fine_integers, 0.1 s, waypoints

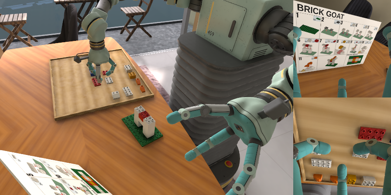R 534 -218 825, -1 -1 -100, -44 -90 1, 42, tips 0 -30 133, 25 14 132, -25 15 132. L 539 399 1049, 92 -2 -39, 30 -57 76, 142, tips 0 82 147, 71 -41 147, -71 -41 147. Base. Camera 718 524 1345, -38 -66 -65, -88 47 4
53390,-21810,82524,30538,-7069,-70,4234,0,-2964,13253,2480,1435,13241,-2533,1455,13219,53869,39852,104898,20019,10257,13155,14210,0,8201,14657,7107,-4103,14654,-7107,-4103,14654,0,0,0

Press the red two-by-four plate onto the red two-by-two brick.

54605,-27042,80424,31320,-1093,-57,4305,0,-2894,13306,2522,1471,13261,-2598,1483,13235,53863,39893,104891,20021,10259,13156,14210,0,8201,14656,7110,-4105,14652,-7109,-4104,14653,12,61,4
